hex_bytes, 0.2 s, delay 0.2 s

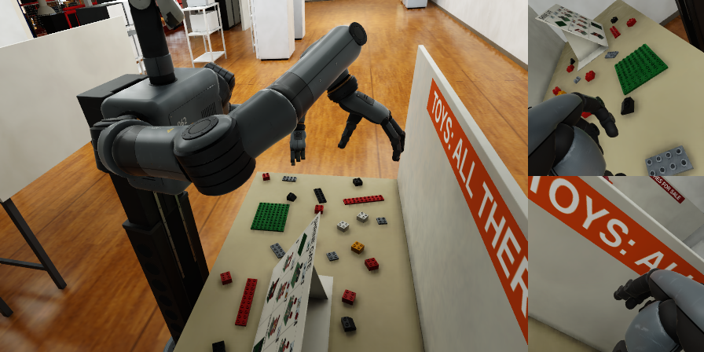R 205 367 653, 0 100 0, 93 0 -37, 96, tips 17 -13 122, 29 106 123, 6 107 125, -18 107 121. L 73 751 1247, 0 100 -1, 6 1 100, 26, tips 17 -17 107, 27 -76 109, 6 -44 75, -13 -40 66. Base. Camera 1606, -5 55 84, 100 9 0

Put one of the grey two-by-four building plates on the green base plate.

80080080080080080000080080080080080080080080080080080080083982E8D681380184DBA9800800800800800800800800800800800800800800800
